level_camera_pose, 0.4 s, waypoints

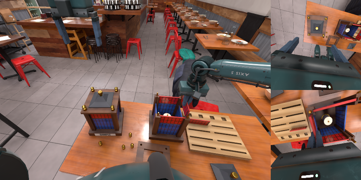R 248 415 367, 0 100 0, -99 0 11, 5. L -183 130 402, 0 100 0, 99 0 -17, 110. Base. Camera 640, 0 66 75, 100 0 0
R562604342500600500401500511005 L454532350500600500599500483110 B500500500

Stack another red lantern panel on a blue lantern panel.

R562614342500600500401500511000
